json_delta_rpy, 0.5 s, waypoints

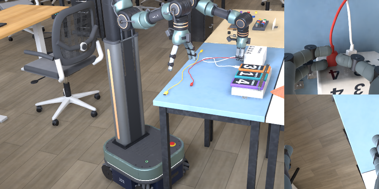R 541 -240 235, 0 0 -100, 0 100 0, 126, tips 0 -75 146, 12 74 147, -12 74 147. L 477 350 46, -13 19 -97, -32 92 22, 8, tips 0 15 131, 12 -8 134, -12 -13 131. Base. Camera 1496 -1389 839, -65 61 -45, 71 70 -7

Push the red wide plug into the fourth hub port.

{"right": {"position": {"x": 3.5, "y": 1.6, "z": -1.5}, "rotation": {"roll": -0.2, "pitch": 0.2, "yaw": 0.0}, "index": {"index_x": 0.0, "index_y": -0.1, "index_z": 0.0}, "middle": {"middle_x": 0.0, "middle_y": -0.1, "middle_z": 0.0}}, "left": {"position": {"x": 1.8, "y": 0.4, "z": -1.7}, "rotation": {"roll": 0.0, "pitch": 0.0, "yaw": 0.1}, "grip": 0.00, "thumb": {"thumb_x": 0.0, "thumb_y": -18.1, "thumb_z": -12.3}, "index": {"index_x": 0.0, "index_y": 15.9, "index_z": -11.1}, "middle": {"middle_x": 0.0, "middle_y": 14.1, "middle_z": -8.0}}, "base": {"forward": 0.4, "left": 0.3, "turn_left": 0.0}}
